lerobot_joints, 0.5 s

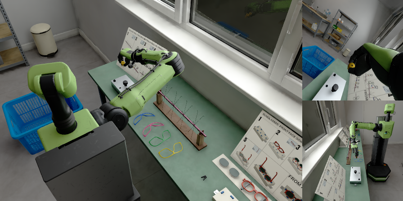R joints -23 105 92 6 102, 575 -476 277, 46 7 -89, 88 12 46, 15, tips 14 32 124, 24 61 125, 6 62 125, -10 43 56. Torso joints 623. Base. Camera -570 52 1151, 61 -38 -69, -55 -83 -3
{"j1.pos": -23.5, "j2.pos": 105.1, "j3.pos": 91.9, "j4.pos": 5.9, "j5.pos": 101.9, "grip.pos": 15, "thumb_x.pos": 14.4, "thumb_y.pos": 31.9, "thumb_z.pos": 124.3, "index_x.pos": 24.4, "index_y.pos": 60.9, "index_z.pos": 125.1, "middle_x.pos": 5.7, "middle_y.pos": 62.1, "middle_z.pos": 125.4, "ring_x.pos": -9.9, "ring_y.pos": 43.1, "ring_z.pos": 56.0, "t1.pos": 622.6, "forward.pos": 0.0, "left.pos": 0.0, "turn_left.pos": 0.0}

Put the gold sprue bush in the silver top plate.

{"j1.pos": -38.6, "j2.pos": 121.9, "j3.pos": 82.5, "j4.pos": 10.5, "j5.pos": 125.9, "grip.pos": 0, "thumb_x.pos": 16.4, "thumb_y.pos": 53.9, "thumb_z.pos": 116.4, "index_x.pos": 21.9, "index_y.pos": 48.6, "index_z.pos": 120.4, "middle_x.pos": 5.6, "middle_y.pos": 52.0, "middle_z.pos": 120.6, "ring_x.pos": -9.9, "ring_y.pos": 42.7, "ring_z.pos": 56.0, "t1.pos": 622.6, "forward.pos": 0.0, "left.pos": 0.0, "turn_left.pos": 0.0}
